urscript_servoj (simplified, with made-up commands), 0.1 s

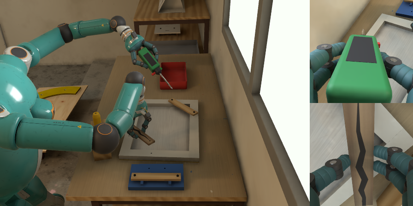R joints 88 31 -58 84 -104 99 41, 505 -19 91, -1 1 -100, -89 -45 0, 27, tips 0 -22 145, 12 22 146, -12 22 146. L joints 79 78 -45 96 -69 50 -140, 605 190 295, 47 -67 -57, -88 -30 -38, 35, tips 0 27 144, 12 -26 146, -12 -26 146. Torso joints 448. Base. Camera 393 -1069 870, 15 84 -52, 98 -20 -5
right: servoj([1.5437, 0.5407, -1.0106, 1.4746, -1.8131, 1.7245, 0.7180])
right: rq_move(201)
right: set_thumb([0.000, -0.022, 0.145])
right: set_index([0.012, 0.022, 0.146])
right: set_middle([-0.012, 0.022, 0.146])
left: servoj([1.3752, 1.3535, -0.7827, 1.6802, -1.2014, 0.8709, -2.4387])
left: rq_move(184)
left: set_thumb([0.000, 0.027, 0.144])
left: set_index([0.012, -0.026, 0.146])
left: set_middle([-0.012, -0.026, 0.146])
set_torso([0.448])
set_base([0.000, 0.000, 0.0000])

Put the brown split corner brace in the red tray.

right: servoj([1.5560, 0.5430, -1.0037, 1.4746, -1.8012, 1.7380, 0.7201])
right: rq_move(231)
right: set_thumb([0.000, -0.007, 0.139])
right: set_index([0.012, 0.009, 0.142])
right: set_middle([-0.012, 0.009, 0.142])
left: servoj([1.3760, 1.3542, -0.7824, 1.6810, -1.2013, 0.8718, -2.4376])
left: rq_move(214)
left: set_thumb([0.000, -0.008, 0.128])
left: set_index([0.012, 0.002, 0.135])
left: set_middle([-0.012, 0.002, 0.135])
